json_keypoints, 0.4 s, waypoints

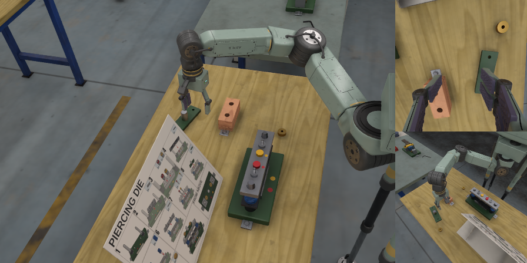R 763 -125 130, -1 1 -100, 98 -17 -1, 68. Base. Camera 392 777 1048, 27 -63 -73, -95 -30 -8
{"arm": {"points": [763.6, -126.0, 250.4, 719.6, -117.2, 130.8, 806.4, -132.4, 130.1]}, "base": [0.0, 0.0, 0.000]}

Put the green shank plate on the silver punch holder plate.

{"arm": {"points": [833.8, -169.0, 191.3, 791.8, -156.9, 71.2, 876.4, -181.5, 71.4]}, "base": [-0.2, -0.1, 0.000]}
